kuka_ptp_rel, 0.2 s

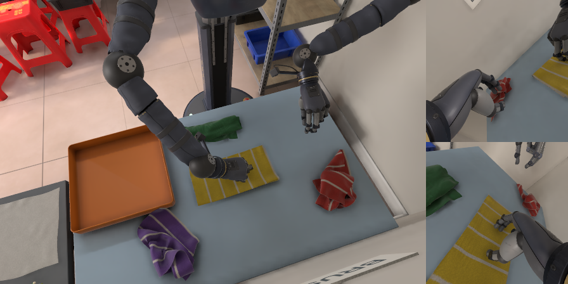R joints 75 28 -116 61 -38 43 91, 560 -135 23, 0 0 -100, -1 100 0, 55, tips 15 11 124, 24 82 125, 6 81 125, -10 41 66, -22 39 60. L joints 78 42 -123 121 -8 -72 108, 509 132 133, 42 1 -91, -90 16 -41, 25, tips 15 -26 124, 24 -67 126, 6 -67 126, -10 -40 66, -21 -39 60. Torso joints 765. Base. Camera 829 -262 847, -44 10 -89, 28 96 -3

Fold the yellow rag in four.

R: PTP_REL {A1 -0.19, A2 -0.21, A3 0.09, A4 -0.40, A5 0.06, A6 0.10, A7 -0.15}
L: GRIP(25.2)
